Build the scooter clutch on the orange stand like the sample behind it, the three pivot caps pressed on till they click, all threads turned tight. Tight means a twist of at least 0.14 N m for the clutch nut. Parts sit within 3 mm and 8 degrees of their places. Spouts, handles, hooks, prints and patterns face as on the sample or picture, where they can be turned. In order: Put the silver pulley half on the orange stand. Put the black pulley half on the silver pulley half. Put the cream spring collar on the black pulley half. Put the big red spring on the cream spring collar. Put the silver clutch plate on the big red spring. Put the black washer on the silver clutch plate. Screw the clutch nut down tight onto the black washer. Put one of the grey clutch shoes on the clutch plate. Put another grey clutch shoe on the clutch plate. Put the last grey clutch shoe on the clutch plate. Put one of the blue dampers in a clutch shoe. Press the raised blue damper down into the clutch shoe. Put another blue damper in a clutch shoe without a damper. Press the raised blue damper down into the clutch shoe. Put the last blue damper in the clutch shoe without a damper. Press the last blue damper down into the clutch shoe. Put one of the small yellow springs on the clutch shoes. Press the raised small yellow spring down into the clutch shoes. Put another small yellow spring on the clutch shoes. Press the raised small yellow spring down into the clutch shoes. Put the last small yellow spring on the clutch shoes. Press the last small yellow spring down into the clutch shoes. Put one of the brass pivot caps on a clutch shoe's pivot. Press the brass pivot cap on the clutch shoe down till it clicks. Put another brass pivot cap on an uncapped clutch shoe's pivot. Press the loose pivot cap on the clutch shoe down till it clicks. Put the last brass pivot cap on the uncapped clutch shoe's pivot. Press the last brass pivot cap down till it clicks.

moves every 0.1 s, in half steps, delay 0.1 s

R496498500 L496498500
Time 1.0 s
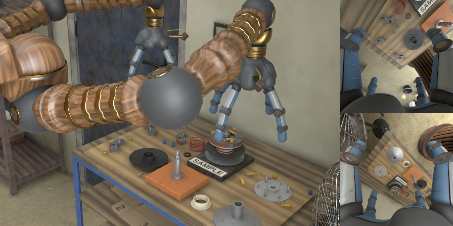C525 R554628517500600500430500571195t500390679i609500679m500609679r391500679e501574428 L490644643500600500570500429195t500610679i610500679m500390679r390500679e394592680

B500501506
B500503520
B501506537
B501509550
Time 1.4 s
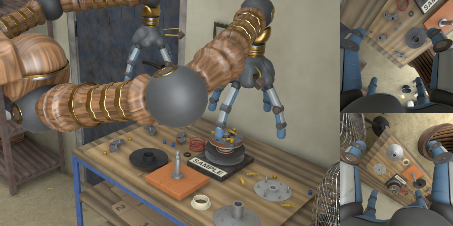C525 R554629525499600501427499568195t500390679i609500679m500609679r391500679e503574432 L485644648499600500573501432195t500610679i610500679m500390679r390500679e390592681

B501510557
R494496502 B501510557
B500509550
B500506536
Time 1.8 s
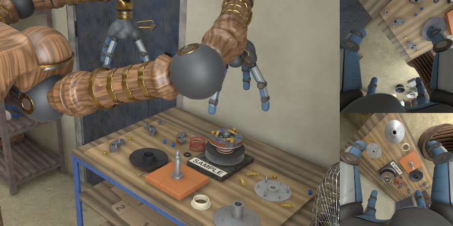C525 R548628561500600500416500555195t500390679i609500679m500609679r391500679e514574459 L459644671500600500584500445195t500610679i610500679m500390679r390500679e361592686

B500503519
hold
hold
hold
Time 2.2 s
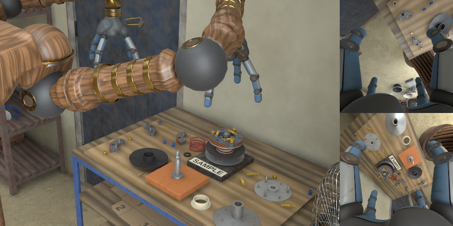C525 R546628570500600500414500551195t500390679i609500679m500609679r391500679e517574471 L452644675500600500586500449195t500610679i610500679m500390679r390500679e349592686

hold
hold
hold
hold
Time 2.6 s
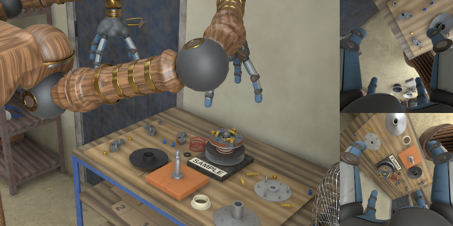C525 R545628571500600500414500551195t500390679i609500679m500609679r391500679e518574471 L451644676500600500586500449195t500610679i610500679m500390679r390500679e349592686

hold
R491508499t500504500i496500500m500496500r504500500 L488498503
R480520504t500509500i491500500m500491500r509500500 L474498511
R468536507t500512500i488500500m500488500r512500500 L457498521e462492508
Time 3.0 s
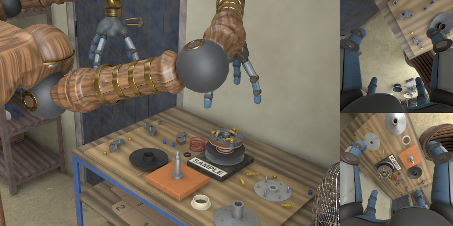C525 R545630571500600500414500551195t500393679i607500679m500607679r393500679e518574471 L450644676500600500586500449195t500610679i610500679m500390679r390500679e348592687

R458552509t500510500i489500500m500489500r511500500 L443498529e446472506
R447568509t500507500i489500500m500489500r511500500e510526502 L428498535e433476507
R441578510t500505500i489500500m500489500r511500500e512530503 L420498536
R438582513t500505500i489500500m500489500r511500500e516534506 L415498541
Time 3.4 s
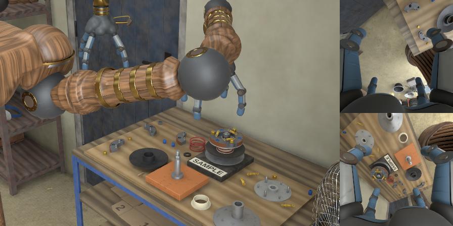C525 R534646573500600500414500551165t500406679i591500679m500591679r409500679e519580470 L435644684500600500586500449195t500610679i610500679m500390679r390500679e331588689

R439582515t500506500i496500500m500496500r504500500e518536512 L411500542
R438582513t500508500i496500500m500496500r504500500e518538516 L413500541
R438582513i501500500m500501500r499500500e519538518 L419498539
R446572510t500504501i487500500m500487500r513500500 L428498535
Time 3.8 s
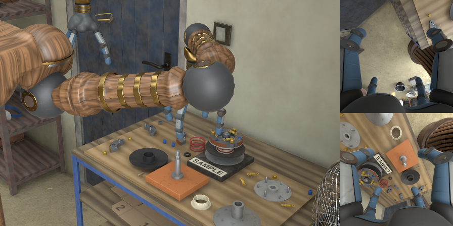C525 R522662576500600500414500551152t500414679i585500679m500585679r415500679e522586472 L419644693500600500586500449195t500610679i610500679m500390679r390500679e317589690

R456560508t500498500i499500500m500499500r501500500 L439498530
R467542505t500501500i499500500m500499500r501500500 L454500520
R477526503t500502499 L471500513
R487512501 L485498506
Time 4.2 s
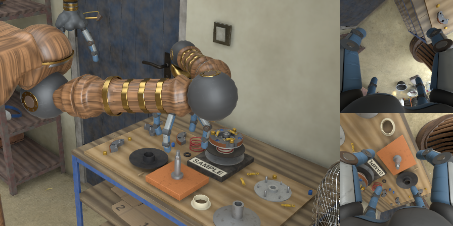C525 R513675578500600500414500551147t500416679i582500679m500582679r418500679e525593475 L406644699500600500586500449195t500610679i610500679m500390679r390500679e304590689

L494498501
hold
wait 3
R496496500 L496498500
L493498499
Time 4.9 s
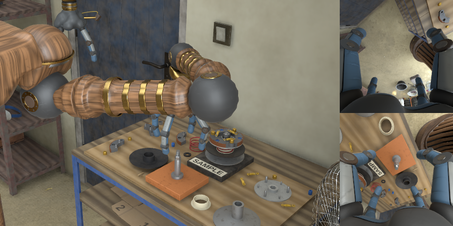C525 R513676578500600500414500551145t500417679i582500679m500582679r418500679e525594475 L406644699500600500586500449195t500610679i610500679m500390679r390500679e303590689

R496496500
hold
hold
hold
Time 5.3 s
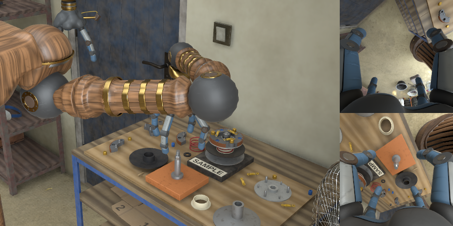C525 R513675578500600500414500551145t500417679i582500679m500582679r418500679e525594475 L405644699500600500586500449195t500610679i610500679m500390679r390500679e303590689

R500490496t500507500i496500500m500496500r504500500
R504480489t500513500i490500500m500490500r510500500
R517480478t500512500i489500500m500489500r511500500e490486481
R528486464i489500500m500489500r511500500
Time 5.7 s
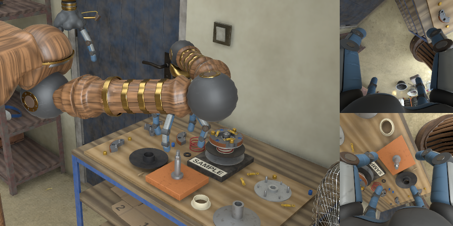C525 R515672576500600500414500551127t500428679i574500679m500574679r426500679e524592472 L406644699500600500586500449195t500610679i610500679m500390679r390500679e303590689

R542494450t500505500i489500500m500489500r512500500
R550504439t500509500i488500500m500488500r512500500
R553512436t500511500i488500500m500488500r512500500e471510447
R556516437499500498500t500512500i488500500m500488500r512500500e471506454
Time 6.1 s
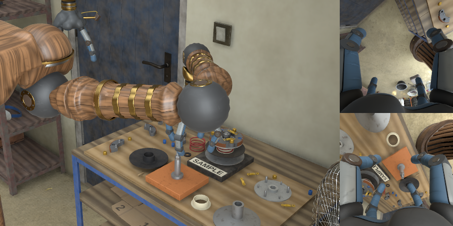C525 R526673564499600500414499551104t500438679i561500679m500561679r439500679e517594460 L406644699500600500586500449195t500610679i610500679m500390679r390500679e303590689

R556518437t500512500i487500500m500487500r513500500e474518455
R554522438t500512500i487500499m500487499r513500499e476522458
R551528437t500512500i487500500m500487500r513500500e475518463
R552530439t500512500i487500500m500487500r513500500e477516466
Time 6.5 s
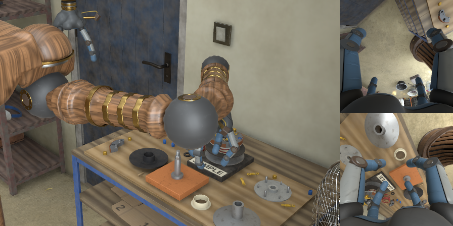C525 R537678552499600500414499550078t500451679i548500679m500548679r452500679e512597452 L405644699500600500586500449195t500610679i610500679m500390679r390500679e303590689

R552530439t500512500i488500500m500488500r512500500
R549534442t500503499i495500498m500495498r505500498e483488481
R546538445t500513495i481500492m500481492r519500492e487432499
R545538448t500504500i497500500m500497500r503500500e491422508
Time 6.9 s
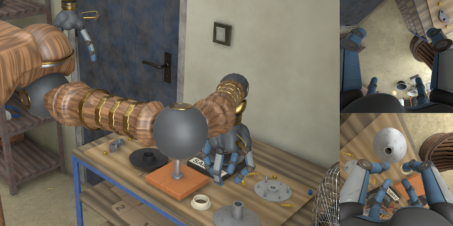C525 R550687537499600500414499551051t500463678i534500677m500534677r466500677e506594445 L406644699500600500586500449195t500610679i610500679m500390679r390500679e303590689

R536538456t500509497i488500496m500488496r512500496e497464508
R525534467t500496503i506500504m500506504r494500504e501498502
R515530478t500502500i497500500m500497500r503500500e502508499
R506522489t500509496i487500494m500487494r513500494
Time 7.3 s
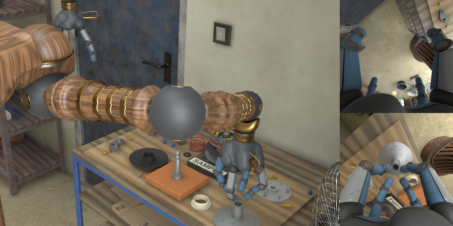C525 R557696529500600500414500551043t500467678i530500677m500530677r471500677e505590445 L406644699500600500586500449195t500610679i610500679m500390679r390500679e303590689

R501510497t500499501i504500502m500504502r496500502
Ri508500503m500508503r492500503
R496498500
hold
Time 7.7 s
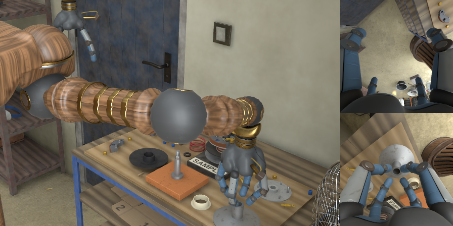C525 R557697529500600500414500551045t500467679i532500678m500532678r468500678e506591445 L405644699500600500586500449195t500610679i610500679m500390679r390500679e303590689

R497500499
R497508499
R497518499
R497530499502500499500
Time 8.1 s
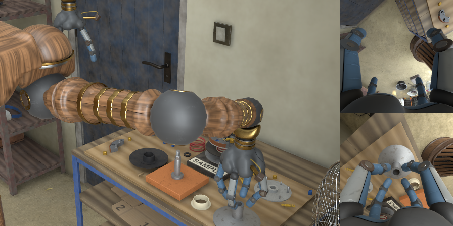C525 R557700529500600500414500551047t500466679i533500679m500533679r467500679e506592445 L405644699500600500586500449195t500610679i610500679m500390679r390500679e303590689

R497538499
R497534499
R498522501e510512509
R498510501
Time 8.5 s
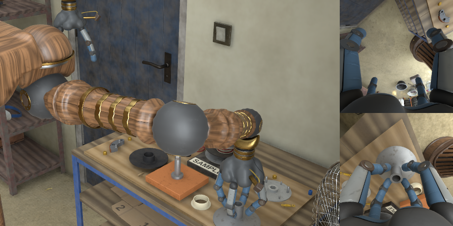C525 R557707529500600501414500551047t500466679i533500679m500533679r467500679e507597445 L406644699500600500586500449195t500610679i610500679m500390679r390500679e303590689

hold
hold
Rt500503500i497500500m500497500r503500500
Rt500509500i492500500m500492500r508500500
Rt500512500i488500500m500488500r512500500
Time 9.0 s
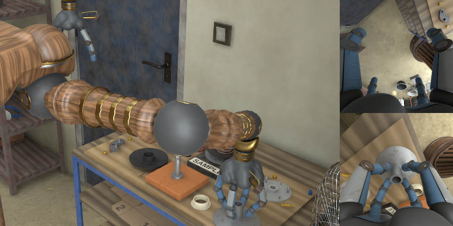C525 R557708529500600500414500551045t500468679i532500679m500532679r468500679e507597446 L405644699500600500586500449195t500610679i610500679m500390679r390500679e303590689

Rt500503499i496500499m500496499r504500499
Rt500509495i485500493m500485493r515500493
Rt500518489i474500484m500474484r525500484
R497496499
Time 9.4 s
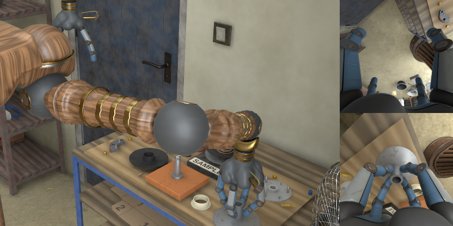C525 R557708529500600500414500551029t500475678i525500678m500524678r476500678e507597446 L406644699500600500586500449195t500610679i610500679m500390679r390500679e303590689

Rt500515492i477500487m500478488r521500488
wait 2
Rm501478487
hold
R497492499
hold
Rt500516491i475499485m501477486r522500487
Rt500518490i472499483m501473484r526500485
Rt500521488i469499480m501470481r529500482
R497490499t500522487i467499479m502469480r530500481
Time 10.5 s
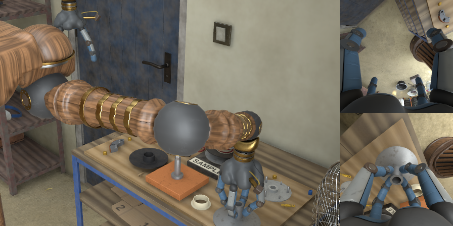C525 R557708529500600500414500551028t500476678i525500678m500524677r477500677e507597445 L406644699500600500586500449195t500610679i610500679m500390679r390500679e303590689

R497480499
R496464502
R491444508
R479422518e498458510
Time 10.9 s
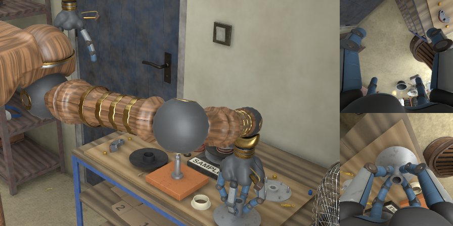C525 R557702530500600500414500551027t500477677i525500678m500524677r478500677e506594445 L406644699500600500586500449195t500610679i610500679m500390679r390500679e303590689

R465414535e500448515
R452416551e507450525
R442424562e512454532
R437434566e516462537
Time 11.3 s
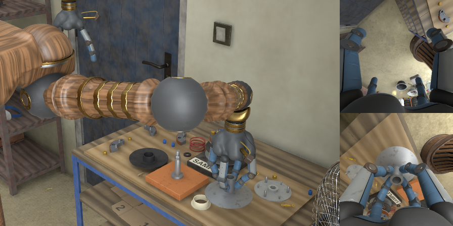C525 R547685540501600500414501551027t500477677i525500678m500523677r478500677e506583449 L405644699500600500586500449195t500610679i610500679m500390679r390500679e303590689

R436442569e518462542
R432448570e522468547
R429452574
R428458576i467499478r529499481e538512549
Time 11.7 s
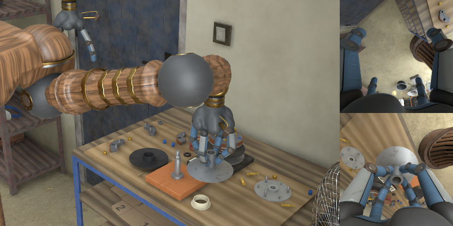C525 R533675556501600500414501551027t500477677i525500678m500523677r478500677e510575458 L406644699500600500586500449195t500610679i610500679m500390679r390500679e303590689

R428466576
R430474576
R434484570
R444496561e533496571
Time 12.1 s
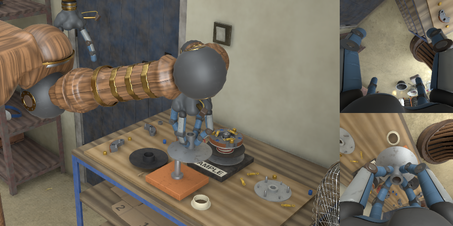C525 R518670573501600500414501551027t500477677i525500678m500523677r478500677e518576470 L406644699500600500586500449195t500610679i610500679m500390679r390500679e303590689

R461508541e525502553
R477514518e516510532
R491508504e509510516
R497498499e504504509
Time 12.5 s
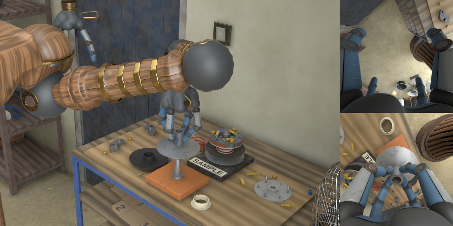C525 R513674579500600500414500551027t500477677i525500678m500523677r478500677e522577477 L406644699500600500586500449195t500610679i610500679m500390679r390500679e303590689

Re502502506
hold
R496492500m502469480r529499482
hold
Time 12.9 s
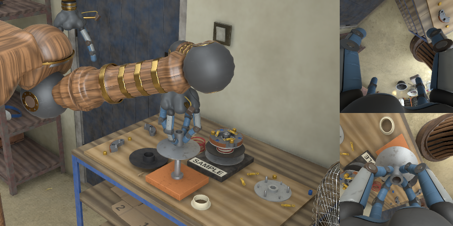C525 R513674579500600500414500551027t500477677i525500678m500523677r478500677e522577477 L406644699500600500586500449195t500610679i610500679m500390679r390500679e303590689

R496494500
R496496500
hold
hold
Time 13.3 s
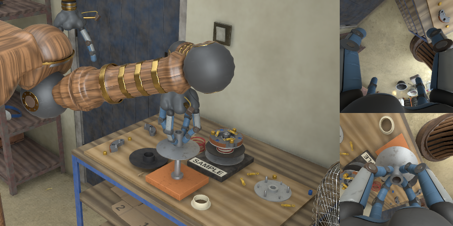C525 R513674579500600500414500551027t500477677i525500678m500523677r478500677e522578478 L406644699500600500586500449195t500610679i610500679m500390679r390500679e303590689

hold
R497498497
R498504496
R499516498
R497524499e510516518
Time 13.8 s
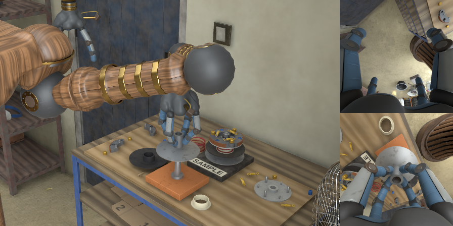C525 R513677578500600500414500551027t500477678i525500678m500523677r478500677e523580477 L406644699500600500586500449195t500610679i610500679m500390679r390500679e303590689

R497528499498500501500e512514517
R497524499e511516515
R497516499e508516509
R495508498t501522487i466500478r528498483e505508507
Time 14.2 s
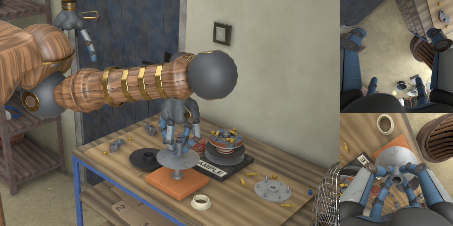C525 R513684579499600500414500551027t500477678i525500678m500523677r478500677e524583479 L406644699500600500586500449195t500610679i610500679m500390679r390500679e303590689

R495500498e503502507
Re503500507
hold
hold
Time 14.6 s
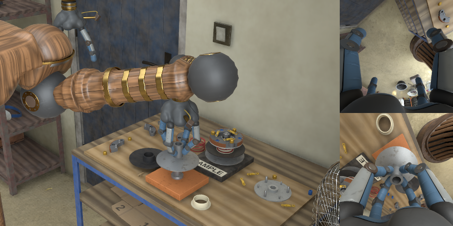C525 R513685578500600500414500551027t500476678i524500678m500523677r477499677e525584479 L406644699500600500586500449195t500610679i610500679m500390679r390500679e303590689

R497502499
R497510499
R497524499
R497534499i466499477m503470480r528499482e511524515
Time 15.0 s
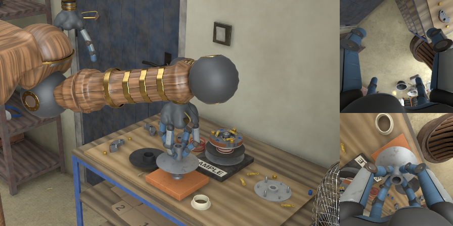C525 R513689578500600500414500551027t500476678i524500678m500523677r477499677e526586480 L406644699500600500586500449195t500610679i610500679m500390679r390500679e303590689

R497540499e511526515
R497536499e510524513
R497524499e507518512
R497512497e505512507
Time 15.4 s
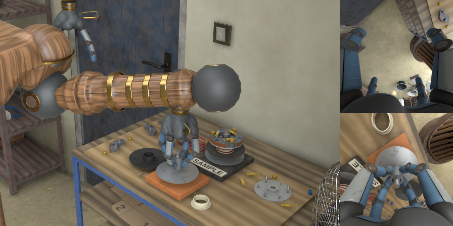C525 R513698578499600499414500551027t500477678i524500678m500523677r477499677e527591481 L406644699500600500586500449195t500610679i610500679m500390679r390500679e303590689

R497502499e503506507
Re502500506
hold
hold
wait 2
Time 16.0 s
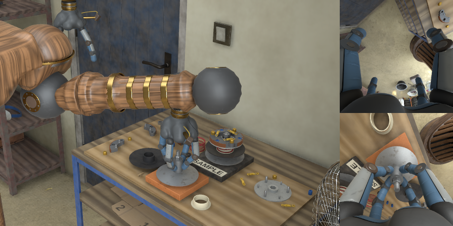C525 R513699578500600500414500551027t500477677i524500678m500523677r477499677e528592482 L406644699500600500586500449195t500610679i610500679m500390679r390500679e303590689

hold
Rt501522487i465498477r528500483
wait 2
R497498499t500512494i481499490m502484492r515500493
Rt500501500i500501500m500499500r500499500
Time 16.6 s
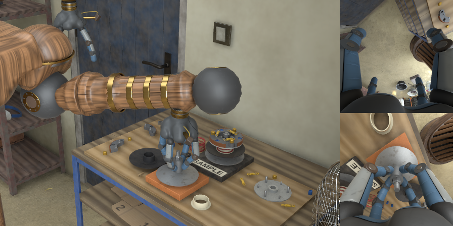C525 R513700578500600500414500551028t500476678i525499678m500524677r477500677e528593482 L406644699500600500586500449195t500610679i610500679m500390679r390500679e303590689

Rt500499500i501500500m500501500r499500500
Rt500499500i501500500m500501500r499500500
Rt500499499i501500499m500501499r499500499
Rt500499499
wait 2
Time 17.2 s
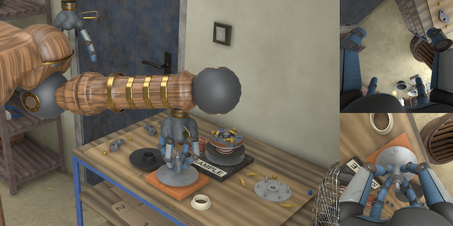C525 R513699578500600500414500551033t500473677i528500678m500526678r475500677e528593482 L406644699500600500586500449195t500610679i610500679m500390679r390500679e303590689

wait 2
R497480499t500494501i506500501m500507501r492500501
R496460500t500490501i510500501m500511501r488500501
R493442505t500490501e494466502
R488430512r493500501e494456511
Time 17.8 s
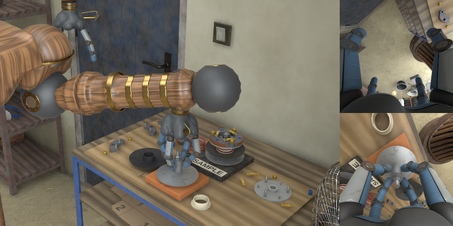C525 R513694579500600500414500551048t500466678i534500679m500533678r467500678e526588481 L406644699500600500586500449195t500610679i610500679m500390679r390500679e303590689

R475424528e498454531
R461432547i501500500m500502500
R451464564
R445500574e526504597
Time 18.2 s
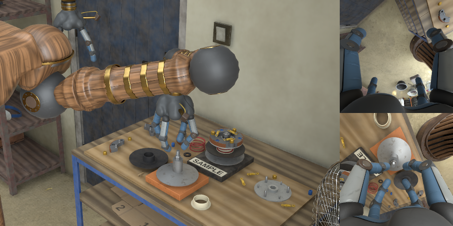C525 R507679586500600500414500551056t500462679i538500679m500538678r462500679e527580491 L405644699500600500586500449195t500610679i610500679m500390679r390500679e303590689

R442530573e528518606
R444548567e525532605
R450562561e521544600
R456566554
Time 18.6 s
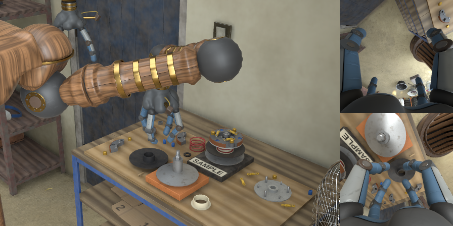C525 R495687602500600499414500551056t500462679i538500679m500538679r462500679e533586513 L406644699500600500586500449195t500610679i610500679m500390679r390500679e303590689

R464564544
R472558531
R482546519
R491530508e501522523
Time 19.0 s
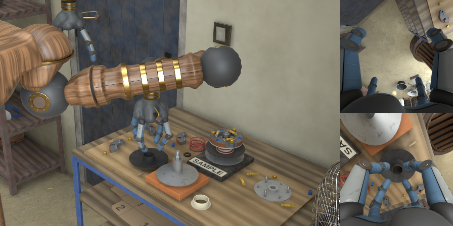C525 R488701611500600499414500551056t500462679i538500679m500538679r462500679e534596526 L405644699500600500586500449195t500610679i610500679m500390679r390500679e303590689

R494514502
hold
hold
hold
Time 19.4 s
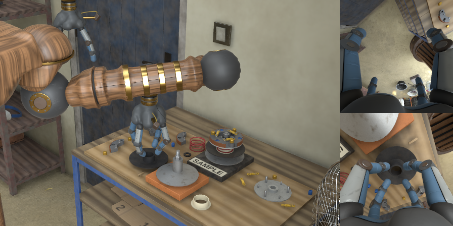C525 R487704612500600500414500551056t500462679i538500679m500538679r462500679e534597527 L405644699500600500586500449195t500610679i610500679m500390679r390500679e303590688

hold
R499506498
R499516498502502499500
R499526498
R499530498
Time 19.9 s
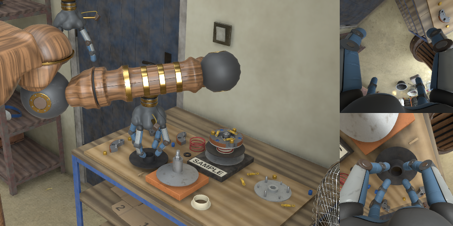C525 R487707612500600500414500551056t500462679i538500679m500538679r462500679e535600527 L405644699500600500586500449195t500610679i610500679m500390679r390500679e303590689

R499524498
R499516498
R497508499
hold
